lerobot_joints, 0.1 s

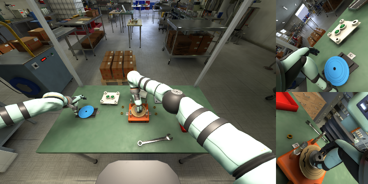R joints 82 1 -72 27 153 -141 -92, 464 -2 77, -1 -1 -100, -99 -17 1, 26, tips 13 20 104, 17 59 105, 3 58 104. L joints 37 85 -54 111 61 -50 68, 470 379 85, -1 0 -100, -100 0 1, 81, tips 12 23 96, 18 -102 96, 4 -103 97. Torso joints 291. Base. Head 0 42. Camera 117 3 600, 69 0 -73, 0 -100 0
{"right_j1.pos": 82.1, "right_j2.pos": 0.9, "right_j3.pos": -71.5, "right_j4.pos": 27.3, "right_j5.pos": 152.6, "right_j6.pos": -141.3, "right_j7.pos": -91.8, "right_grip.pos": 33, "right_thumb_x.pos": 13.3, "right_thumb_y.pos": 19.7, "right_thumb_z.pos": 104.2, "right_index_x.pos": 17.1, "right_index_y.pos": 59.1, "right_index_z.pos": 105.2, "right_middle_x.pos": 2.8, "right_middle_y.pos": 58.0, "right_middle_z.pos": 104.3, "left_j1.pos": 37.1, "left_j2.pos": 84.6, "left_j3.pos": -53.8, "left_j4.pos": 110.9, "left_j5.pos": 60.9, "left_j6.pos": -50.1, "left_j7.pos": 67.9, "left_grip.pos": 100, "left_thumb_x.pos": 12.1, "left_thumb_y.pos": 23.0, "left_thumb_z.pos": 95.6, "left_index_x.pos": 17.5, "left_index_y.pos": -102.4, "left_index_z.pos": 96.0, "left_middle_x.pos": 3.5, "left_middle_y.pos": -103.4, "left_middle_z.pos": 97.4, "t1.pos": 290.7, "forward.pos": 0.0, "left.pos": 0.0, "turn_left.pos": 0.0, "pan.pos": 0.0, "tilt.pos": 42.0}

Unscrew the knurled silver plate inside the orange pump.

{"right_j1.pos": 82.0, "right_j2.pos": 1.2, "right_j3.pos": -71.4, "right_j4.pos": 27.5, "right_j5.pos": 152.6, "right_j6.pos": -140.7, "right_j7.pos": -91.1, "right_grip.pos": 32, "right_thumb_x.pos": 13.3, "right_thumb_y.pos": 18.6, "right_thumb_z.pos": 104.2, "right_index_x.pos": 17.0, "right_index_y.pos": 59.2, "right_index_z.pos": 105.2, "right_middle_x.pos": 3.3, "right_middle_y.pos": 58.5, "right_middle_z.pos": 104.3, "left_j1.pos": 37.2, "left_j2.pos": 84.6, "left_j3.pos": -53.8, "left_j4.pos": 110.9, "left_j5.pos": 60.9, "left_j6.pos": -50.2, "left_j7.pos": 67.9, "left_grip.pos": 100, "left_thumb_x.pos": 12.8, "left_thumb_y.pos": 23.6, "left_thumb_z.pos": 95.2, "left_index_x.pos": 17.5, "left_index_y.pos": -102.5, "left_index_z.pos": 96.0, "left_middle_x.pos": 3.6, "left_middle_y.pos": -103.0, "left_middle_z.pos": 97.1, "t1.pos": 290.6, "forward.pos": 0.1, "left.pos": 0.0, "turn_left.pos": 0.0, "pan.pos": 0.0, "tilt.pos": 42.0}
